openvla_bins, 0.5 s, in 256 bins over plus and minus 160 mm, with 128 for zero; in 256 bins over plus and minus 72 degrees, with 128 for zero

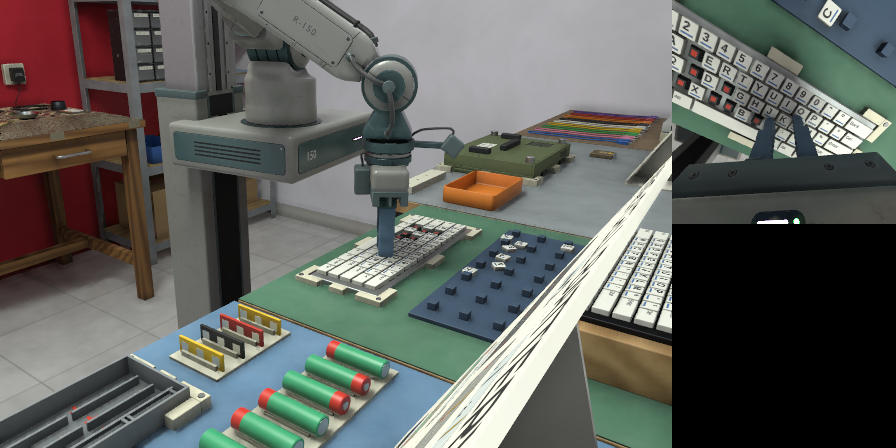R 70 28 810, 0 94 34, 0 34 -94, 22. Base. Camera 324, 1 -94 -33

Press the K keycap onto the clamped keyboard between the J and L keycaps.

129 124 126 128 128 128 62 128 128 128
